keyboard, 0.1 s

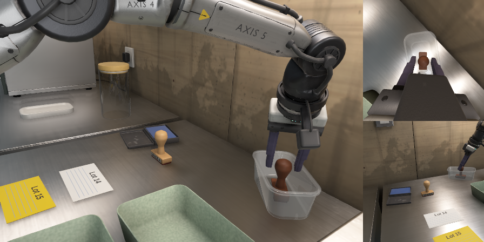R 198 243 466, 12 91 41, 96 0 -27, 40. Camera 316, 1 34 94, 100 -3 0

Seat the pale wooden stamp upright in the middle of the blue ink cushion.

> a6 r14 w1 z3
